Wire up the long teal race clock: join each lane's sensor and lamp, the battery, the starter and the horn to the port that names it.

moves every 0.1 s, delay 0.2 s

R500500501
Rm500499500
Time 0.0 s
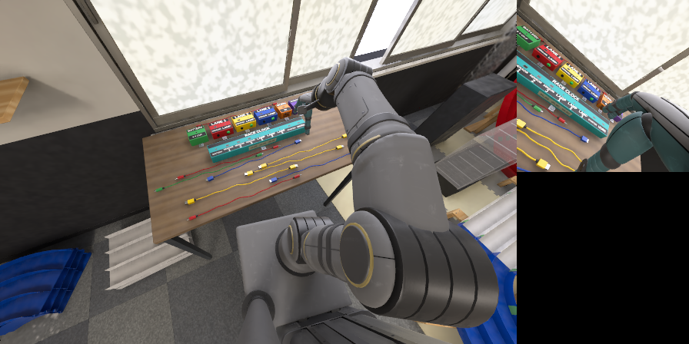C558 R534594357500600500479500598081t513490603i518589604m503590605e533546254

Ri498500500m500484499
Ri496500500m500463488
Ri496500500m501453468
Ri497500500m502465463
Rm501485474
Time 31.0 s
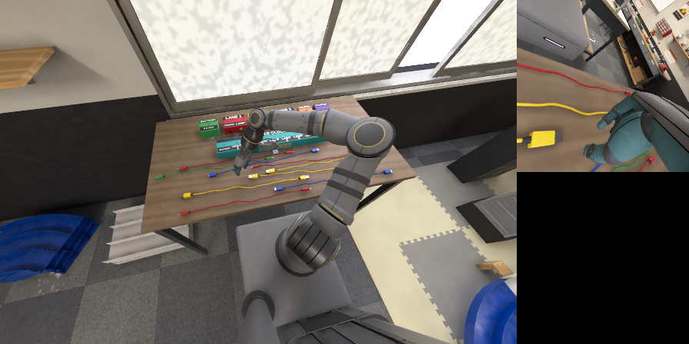C558 R484644342492599507435500424015t512520605i512559606m505536562e562575317

R522500506486533491500
R522501507485533492500
R523501507484532494500
R523501508484532495500
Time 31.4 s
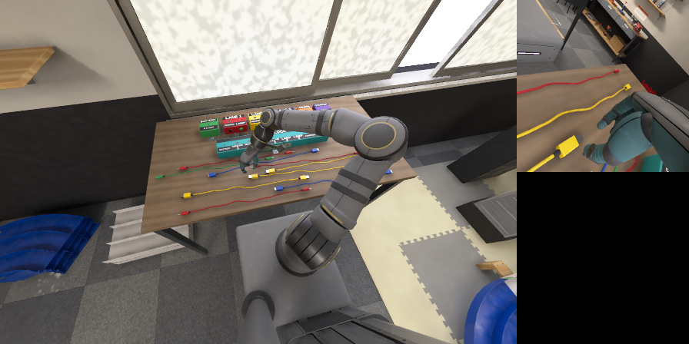C558 R492644343504600492411500455015t512520605i512559606m505536562e564570312

R524501507484533497500
R524501507484533498500
R524502506483533500500
R524501507483532502500
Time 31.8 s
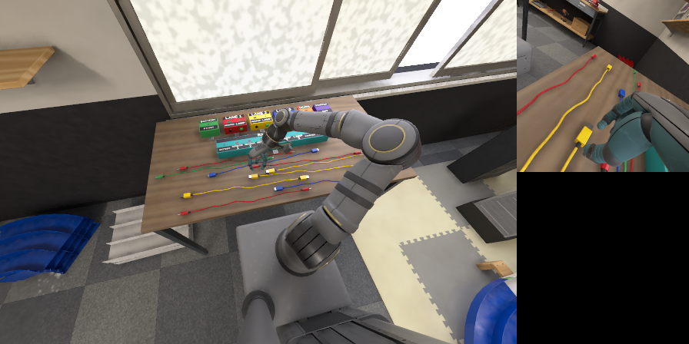C558 R500644345502596472400500492015t512520605i512559606m505536562e566567307

R525502506483533503500
R526502506484533505500e518503481
R526502505485533506500e519504478
R526502505486533508500
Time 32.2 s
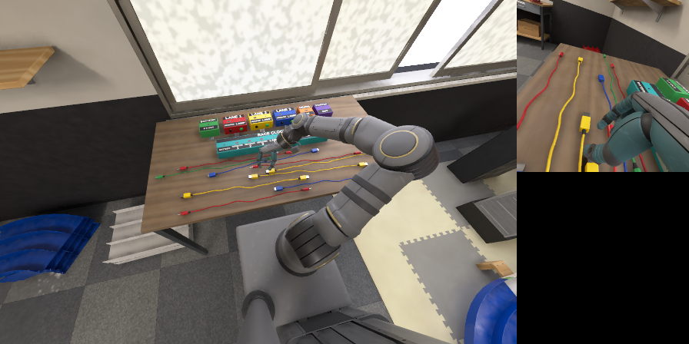C558 R507645347485588455405500531015t512520605i512559606m505536562e570567302

R526502504486533509500
R526502504487533511500
R526502504488533512500
R525502503490532513500
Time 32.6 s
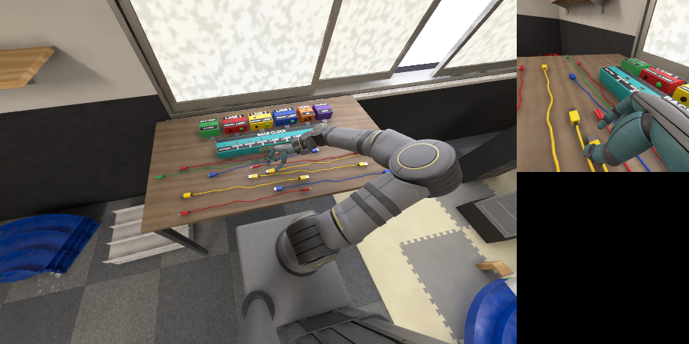C558 R515645348459577452424500565015t512520605i512559606m505536562e577568294

R525502503491532514500
R525502502492532514500
R522502502494529513500
R517502501496523511500
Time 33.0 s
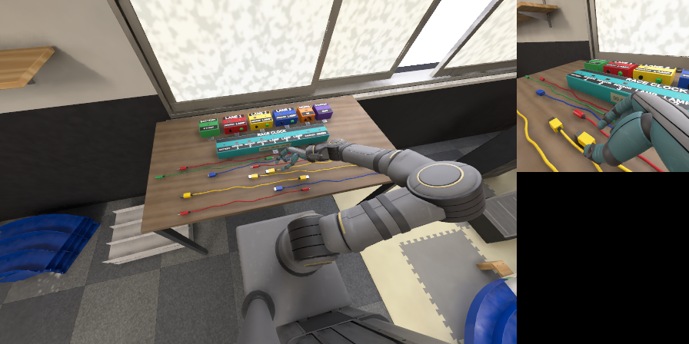C558 R523645350431564465454500589015t512520605i512559606m505536562e583571284

R510501501498514507500
R505501501
hold
hold
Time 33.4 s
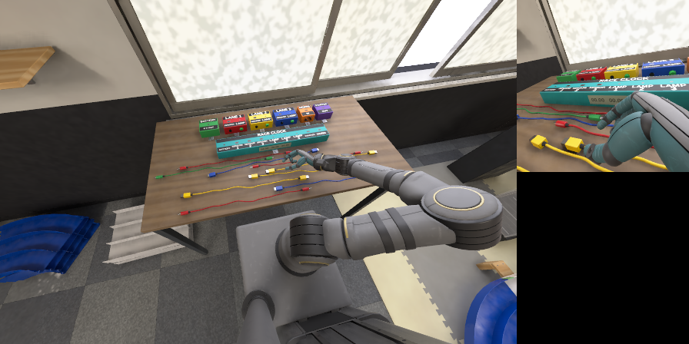C558 R528645350417553481478500598015t512520605i512559606m505536562e587575274

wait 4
R499500501
hold
hold
hold
R490505498t500501500i500498500
R480511497t501506499i501493499
R473515495t500502500i500498500
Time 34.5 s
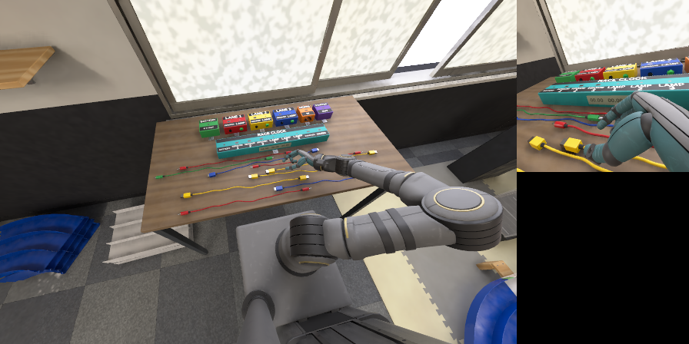C558 R528645351417553482478500598015t512520605i512559606m505536562e587576273

R473515496t500501500
R476513496499500500500
R479511497
R486508496
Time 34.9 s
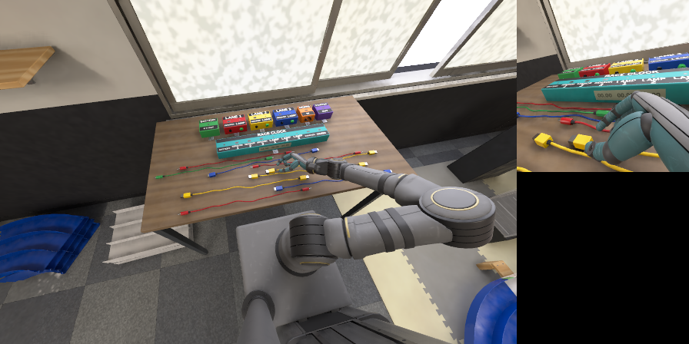C558 R521650349417553482478500598011t513523604i513556606m505536562e589579275

R494504497
R499502496
R500502496
R500505498
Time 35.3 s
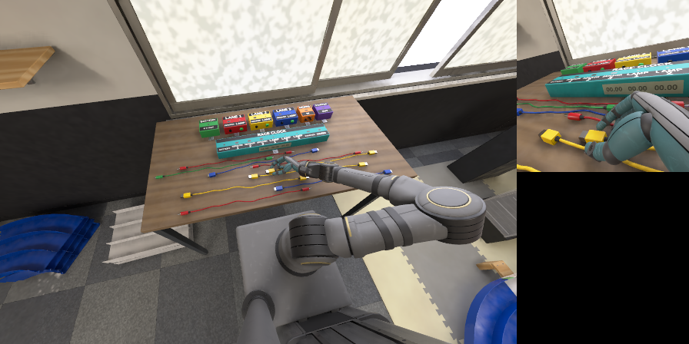C558 R516653348417553481478501598012t513522605i513556606m505536562e591583277

R500508501
R500507503
hold
R500502501500500500500
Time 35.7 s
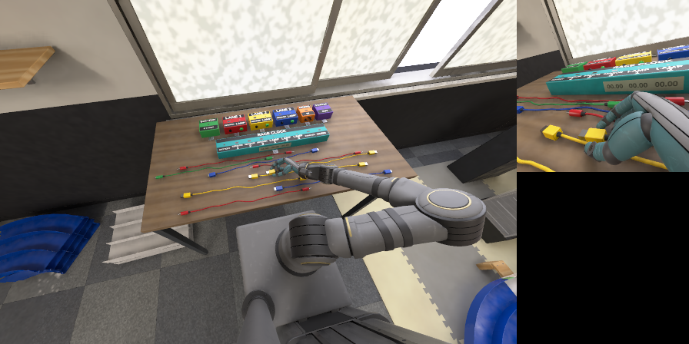C558 R515654347417553481478501598012t513522605i513557606m505536562e591584277

Rt499503500i499496500
Rt499505500i500494500
Rt499505500
Rt499505500i500492499
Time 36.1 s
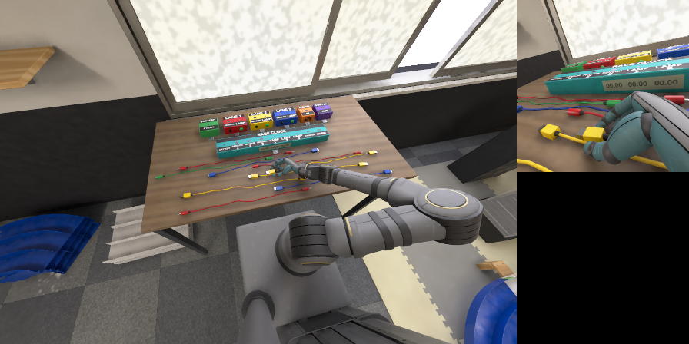C558 R516655348417552481478500598010t513523605i513555606m505536562e592585277

Rt499506500i500496499
Rt499507499
Rt499508499
Rt499509499
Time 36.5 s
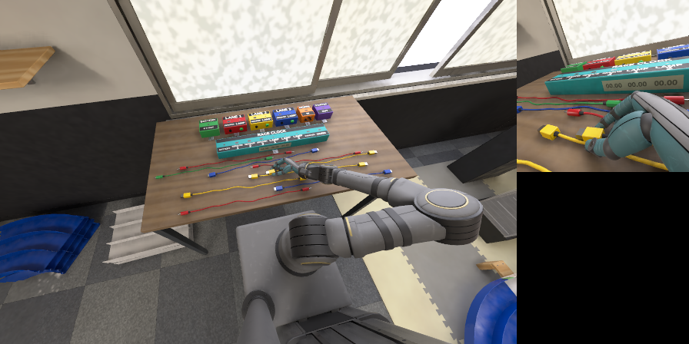C558 R516655348417552481478500598006t514526606i513553606m505536562e592585277

Rt499507499
Rt499510497i501490497
Rt500516494i502483495m500500498
Rt501521492i503478492m500500497
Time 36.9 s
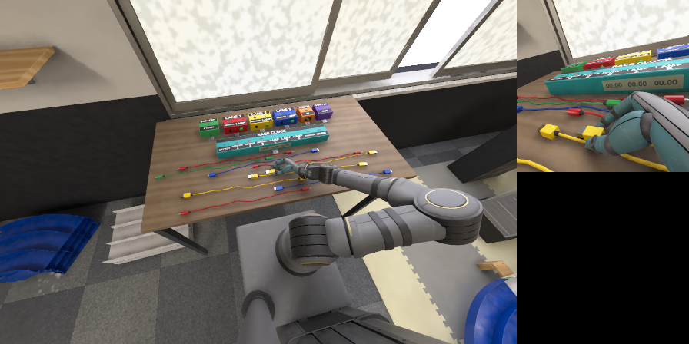C558 R516655348417552481478500598005t514528606i513554606m505536562e592585277

R499499501
R500489501m500500497
R500477501
R500467500t500517494i503483494m500500497
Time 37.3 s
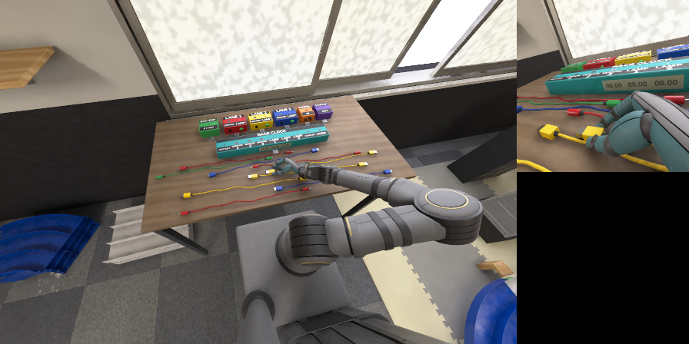C558 R516655348417552481478500598003t514529605i513552606m505536559e592585277

R499466500t500516495i502484495
R499476500t500517494i502482494m500500497
Rt501519493i502481493
Rt502520492i504480492m500500498
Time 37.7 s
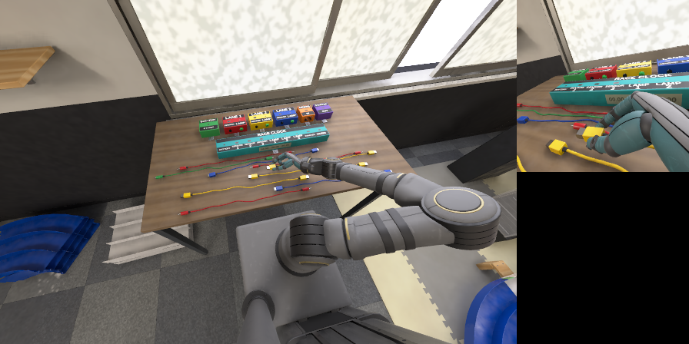C558 R516644348417553481478501598003t513529605i513552606m505537556e588577274

R500499501t502515495i503485495m500501498
Rt501511497i501489497
hold
hold
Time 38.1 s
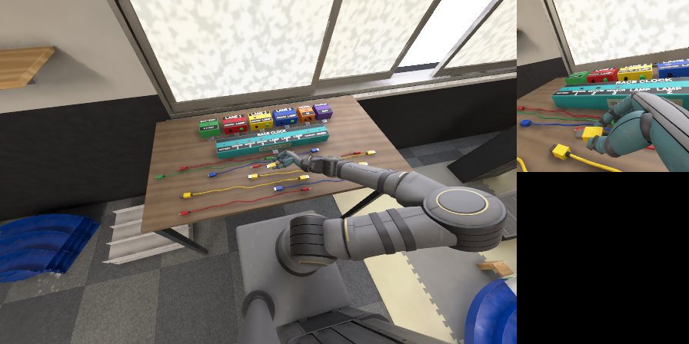C558 R515643348417553481478501598003t512529605i515552607m505537553e587575273

hold
hold
R492497499502495495500
R483494498503490490500
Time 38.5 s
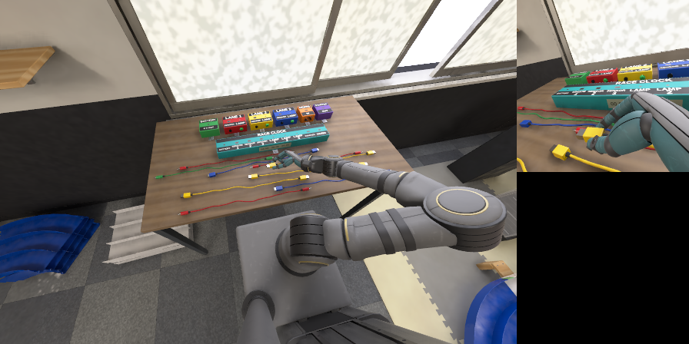C558 R516643348417552481478501598004t512529605i513553607m505538553e587575273

R470491496506484484500
R462490495508480481500
R455489493511477479500
R451489491512476479500
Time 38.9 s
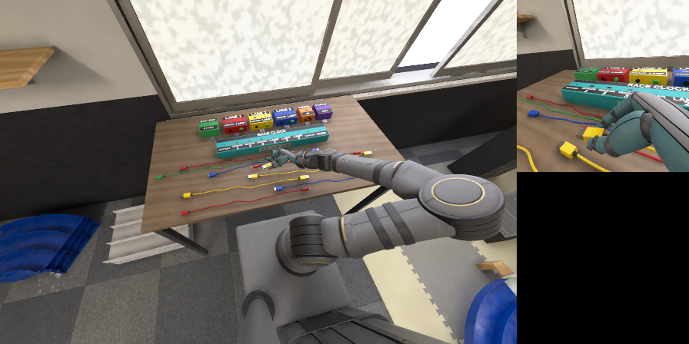C558 R510641346427563474467500594004t512529606i513553607m505538553e583570276

R449490488514476479500
R449490486515477480500
R452491485517477481500
R456491484518477483500
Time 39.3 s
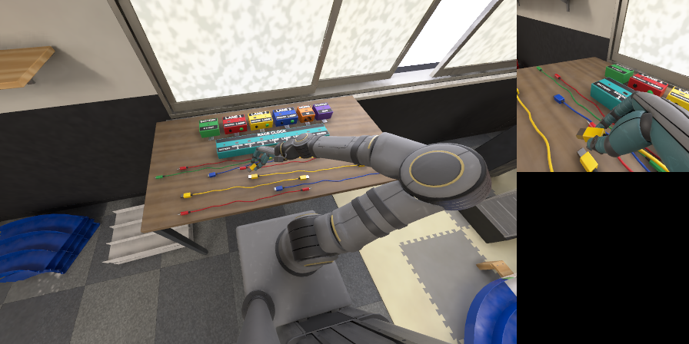C558 R494638343454583468441499581004t512529606i513553607m505538553e570558284

R463492485519476485500
R470492487520476486500
R478492492522476487500
R485492498523477489500
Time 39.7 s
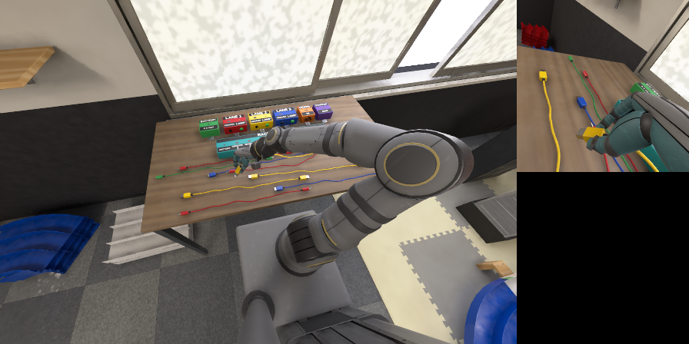C558 R480636338480596478421498561004t512529606i513553607m505538553e556550285

R492492507523477491500
R496492516523477492500
R500493528524477494500
R502493537524477495500
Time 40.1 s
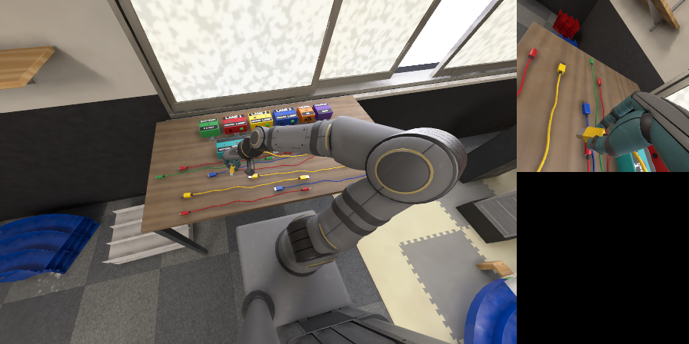C558 R476633339496600502407496536004t513529606i513553607m505538553e551548283

R503494545524478497500t501512496i502487496
R504494549523479498500t501514495i502486495
R504496550521481500500t502515495i503484495
R504498549519484501500t502517494i503483494
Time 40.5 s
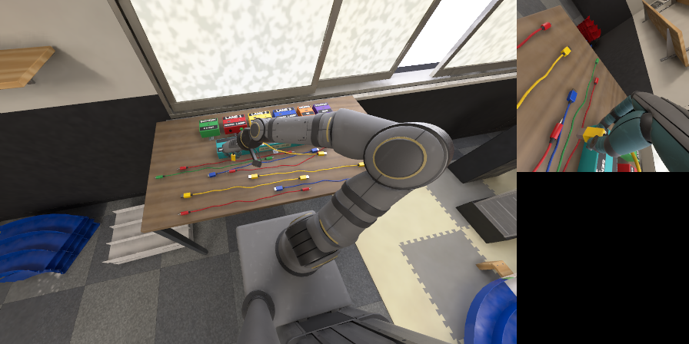C558 R476631352498596529401495509004t513529605i513552606m505538553e553550289

R503502544515487502500t501519493i503481493
R502505538511490502500t502520492i503480492
R500510531507494501500
R499513526504497500500
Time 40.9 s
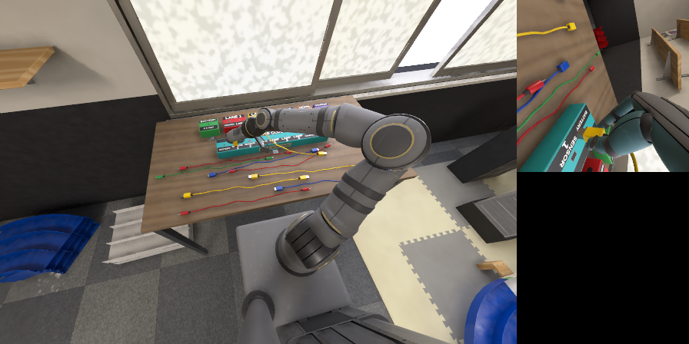C558 R477630368490588547401494489003t513529605i513552606m505538553e559558300

R498513520502499500500
R498511515t501517494i503482494
R499507509t501516495i503484495
R500504504501500500500t501511497i502489497
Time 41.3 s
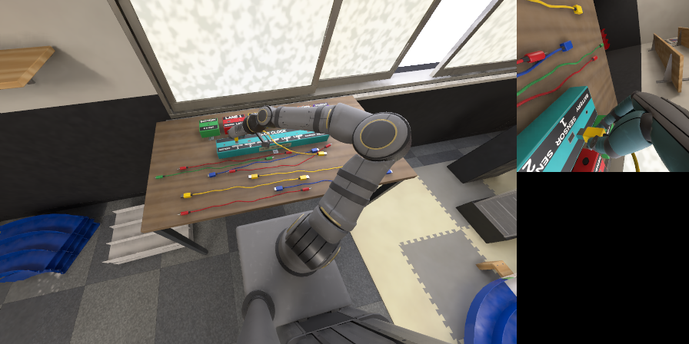C558 R477634377487585551401495484003t513529605i513552606m505538553e560564309

R500501501
hold
hold
R500500500
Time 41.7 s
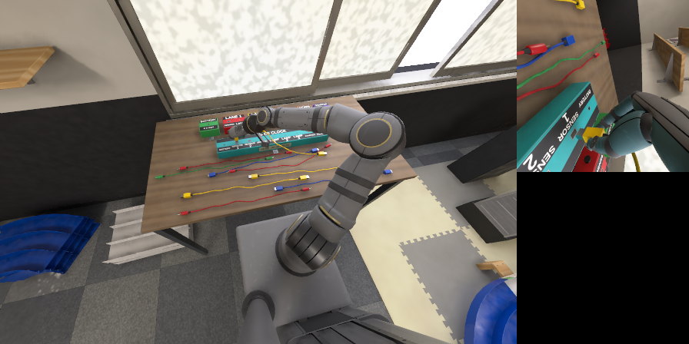C558 R476636379487585551401495484004t513529605i513552607m505538553e560566311

R500502501501499500500
R500503501501498500500
R500503501
R500503500
R500504500
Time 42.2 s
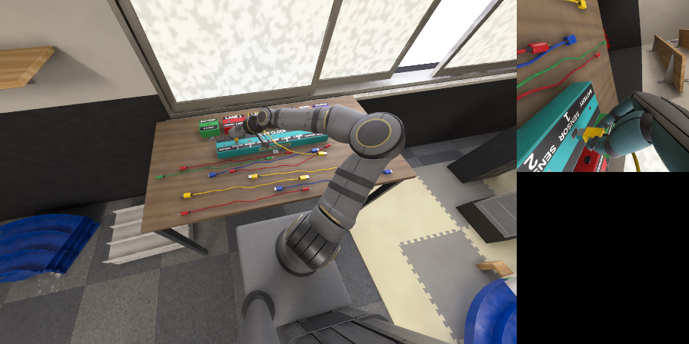C558 R476636379486584552402495483004t513529605i513552607m505538553e560567311

R501505500
R501505500
R500504500
R500502500
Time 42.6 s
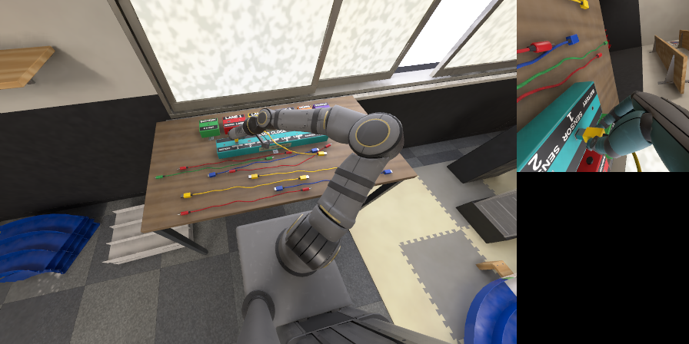C558 R476638379486584552402495482004t513529605i513552607m505538553e560567312

hold
Rt502513496i502487496
Rt502515495i502485495
Rt502516495i502484494
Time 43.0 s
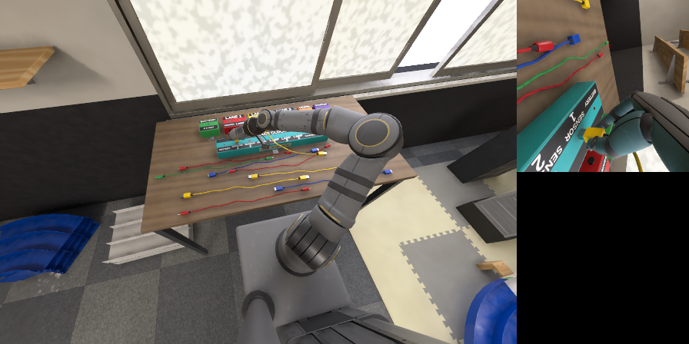C558 R476638379486584552402495482004t512529605i513552607m505538553e560568312

Rt503524490i504475489m500500501
Rt505535482i507466481
R501502501t504531485i506470485
R501504501t504528488i505473487m500500499
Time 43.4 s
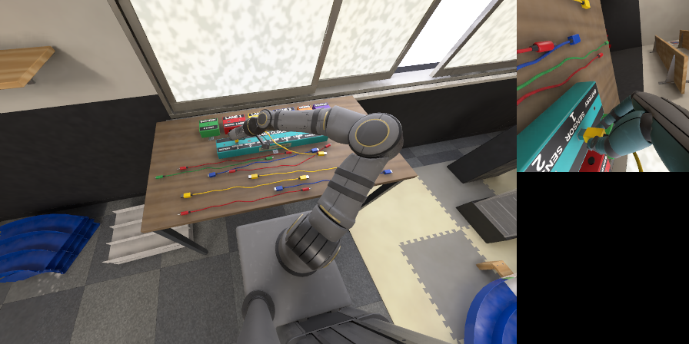C558 R476638379486584552402495482003t512529605i513551606m505538553e561568312

R502506501t503522492i504478491
R501507501t504525489i505474488
R502508501t505529487i506471486
R501508501t505532484i507468483
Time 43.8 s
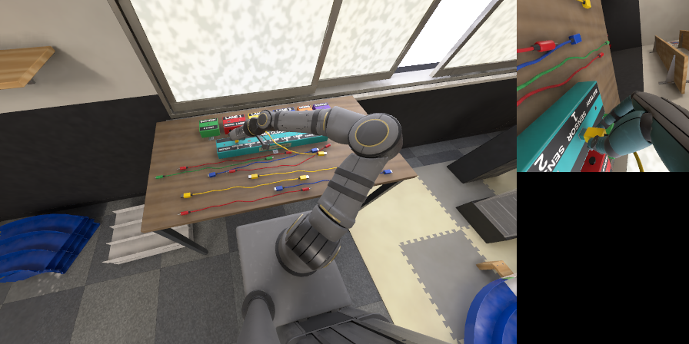C558 R476639379486584552402495482003t512529605i513552606m505538553e561568313

R502510501t506535481i508465480
R502511501t507537478i508463477
R502512501
R502512502t508536479
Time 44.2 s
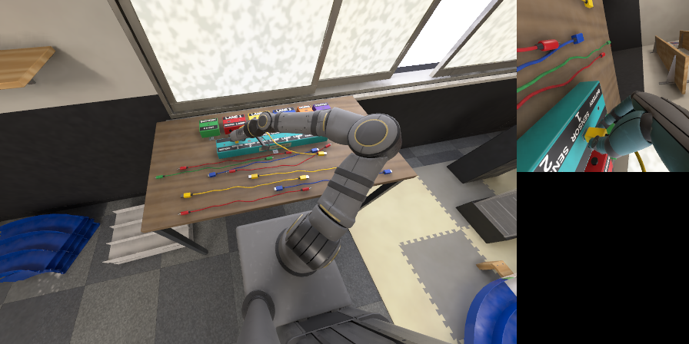C558 R476640379486584553402494482002t511530605i513552606m505538553e561569314

R502512501
R502513501t507536479
R502513502
hold
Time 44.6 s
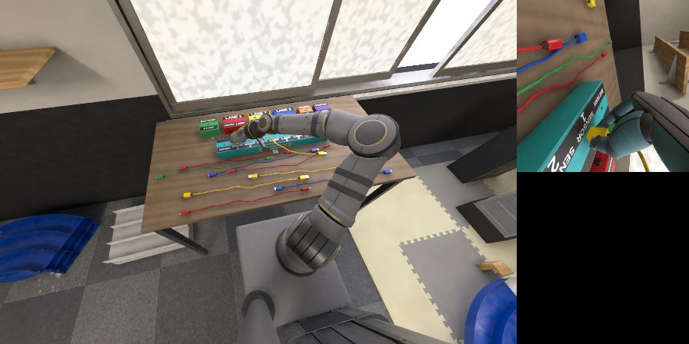C558 R477642379485584553402494482001t509532604i513553606m505538553e561570314

hold
hold
R501505502t508527487i506469485
R500501501t503510497i502489497
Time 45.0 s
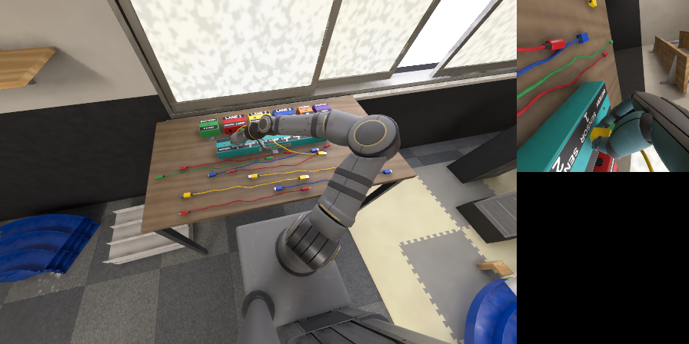C558 R477643379485584553402494482000t507532604i513553606m505538553e561571315

R500500501t500499500i500501500
Rt500499500i500501500
Rt500498500i500501500
Rt501498500i500501500
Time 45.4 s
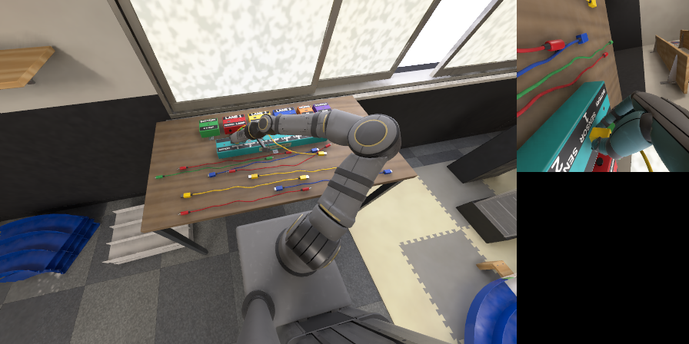C558 R477643379486584552402494482004t507531604i512556607m505538553e561570314

R500500500t501494500i500504499m500500502
Rt503490500i500507498
Rt504492500m500499506
Rt504495500i500501499m500500505
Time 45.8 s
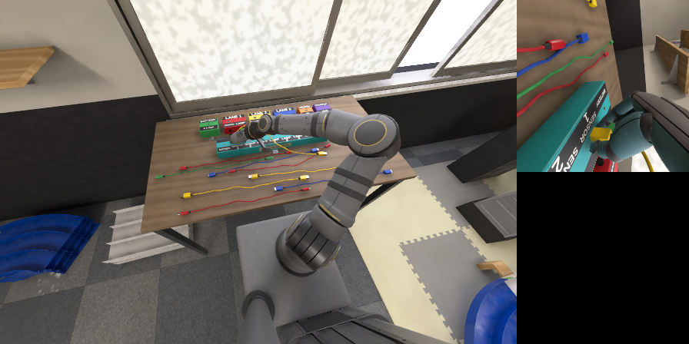C558 R477643379486584552402495482009t508526604i512558606m505537553e561570314

Ri500497500m500500505
R500499500t502499501m500500504
R502493495t502499501m500499503
R503484489t503499500m500500502e502487486
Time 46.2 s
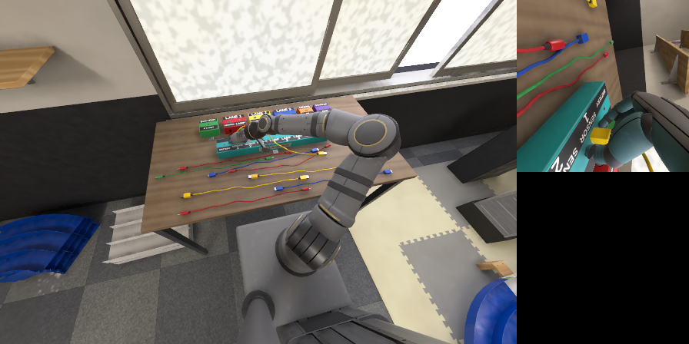C558 R477643378486584552402495482016t511520604i512560605m505537560e561570314

R506474480t502500500e505481476
R509469473499498500500t500501500e509480469
R515471465497495499500
R522476459494491498500t499500500
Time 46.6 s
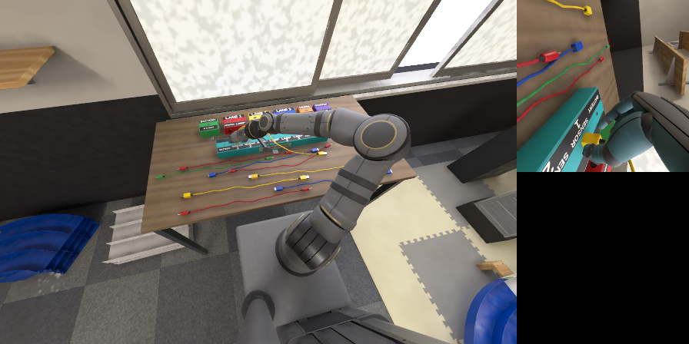C558 R478637374486584552402495482016t513520605i513559605m505537562e562566310

R531485454489485497500
R540492451486479495500
R547500451483474493500
R551504452482471491500
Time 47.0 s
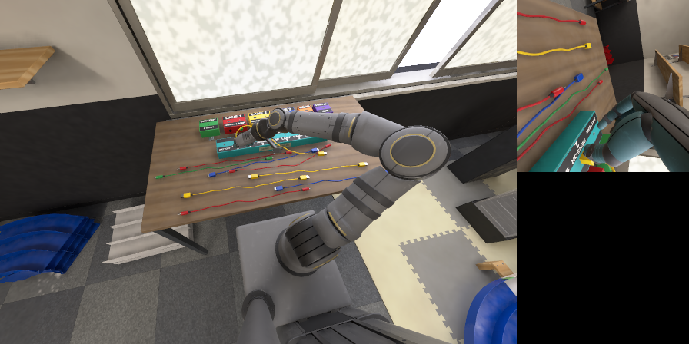C558 R486630360483588544404496471016t512520605i512559605m505537562e568562298

R552507455481469488500
R551508460481468486500
R550509466482468484500
R548509473484468483500
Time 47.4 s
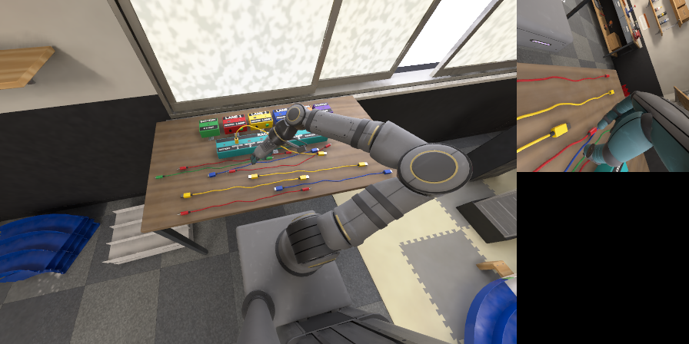C558 R502631343482596520418497442016t512520605i512559605m505537562e577567292

R546509480486468481500
R544509488487468480500
R542509497489468479500
R540510505491468478500
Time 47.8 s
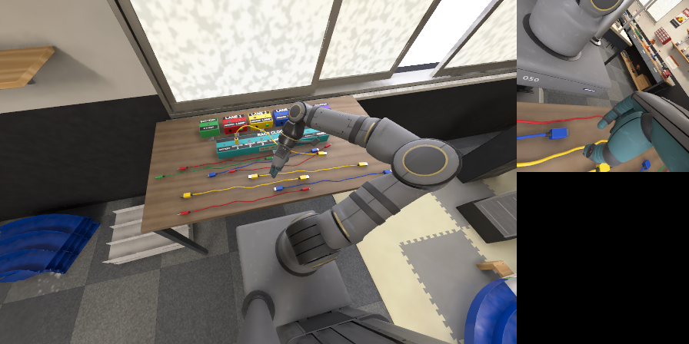C558 R519634333498600498444498417016t512520605i512559605m505537562e576568295

R538510515493468478500
R535510522495469477500e472500530
R533510531498469477500e463494528
R532511537500469476500e456490524
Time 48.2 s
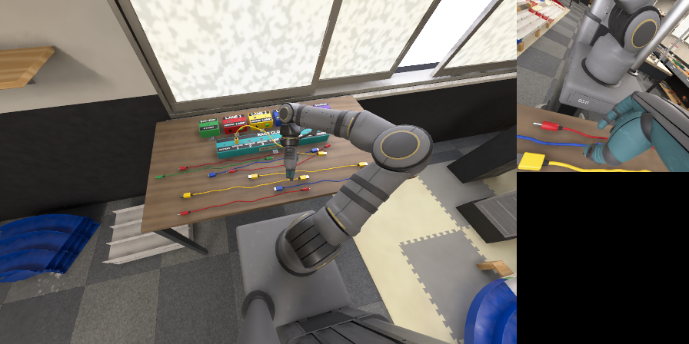C558 R533638334524597492477498403016t512520605i512559605m505537562e570568304

R531510543502468477500e458493522
R530510547504469478500e461498520
R528510550506470479500e470504519
R526511550508472480500
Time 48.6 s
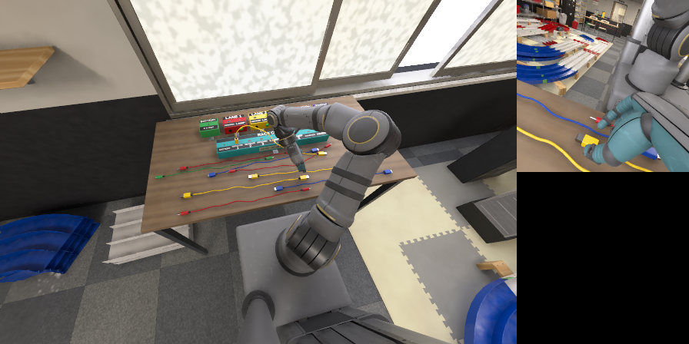C558 R545641347549587505513498401016t512520605i512559605m505537562e558567313

R522510544507475484500
R517509536506480487500
R510506523504487492500
R505503512
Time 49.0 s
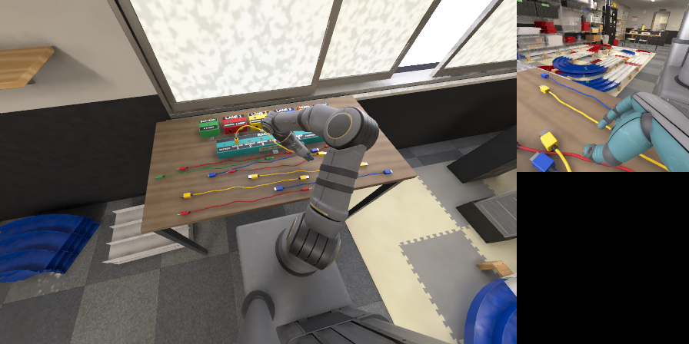C558 R554644363562574528542499409016t512520605i512559605m505537562e550569319

hold
R501500501501499500500
hold
hold
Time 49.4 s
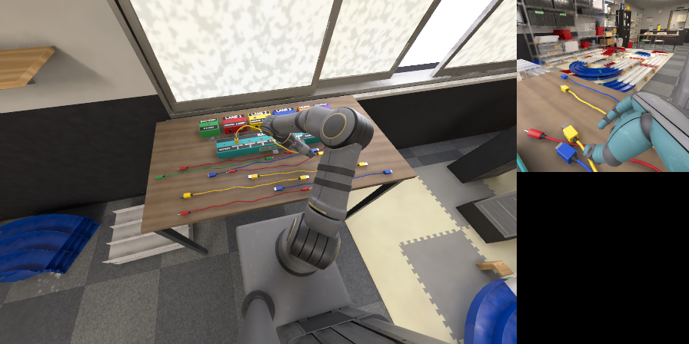C558 R556645368563570535549499413016t512520605i512559605m505537562e548571321

R501500501500504500500
R502500503500509500500
R504501505500515500500
R505501506500518500500e492512511
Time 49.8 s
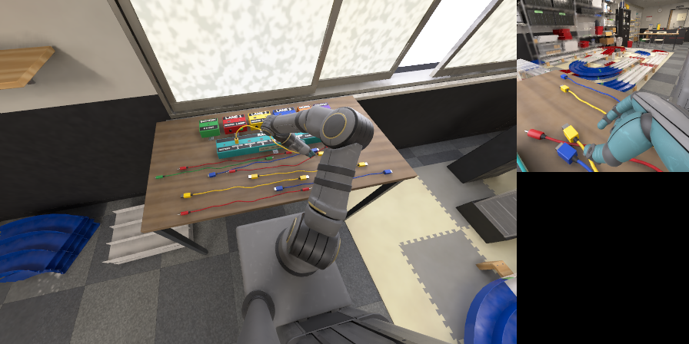C558 R556645368563570534547500412016t512520605i512559605m505537562e548570321

R505501506500520500500e488512512
R505501506500521500500e486512511
R505501506500521500500e487515512
R506501507500521500500e489517512
